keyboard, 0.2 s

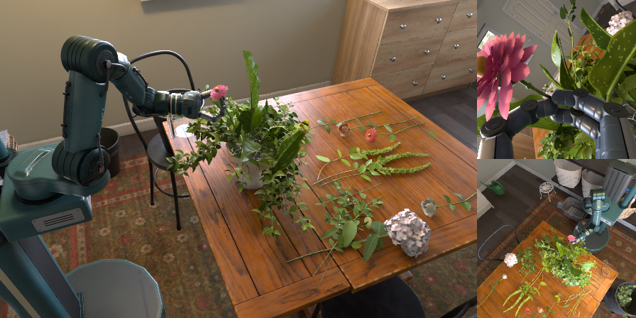R -35 546 843, 99 10 3, -6 76 -64, 0, tips 0 -6 109, 10 3 110, -10 0 108. Camera 858, 0 66 75, 100 0 0

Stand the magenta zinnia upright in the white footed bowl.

> a9 f6 s1 i1 l3
